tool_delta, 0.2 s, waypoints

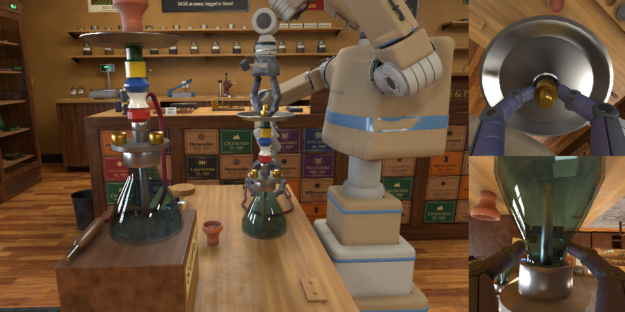R 88 341 990, -13 46 -88, 99 0 -15, 50, tips 0 -34 146, 0 33 146. L 86 95 983, 0 100 0, -65 0 76, 22, tips 0 18 146, 0 -20 147. Base. Camera 462, 0 22 97, 100 1 0

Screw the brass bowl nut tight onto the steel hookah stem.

R504501500500501500485t500524493i500466488 L498500499500500561485t500466480i500548466 B500500500
